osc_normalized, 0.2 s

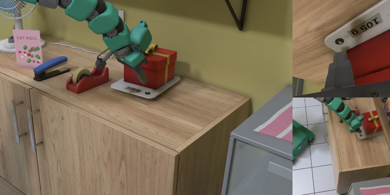R 835 142 872, 47 25 -85, -46 89 0, 0. Camera 716 -894 1296, 11 90 -42, 99 -11 3

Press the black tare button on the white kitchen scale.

[0.060, 0.031, -0.093, 0.000, 0.000, 0.000, 1.00]
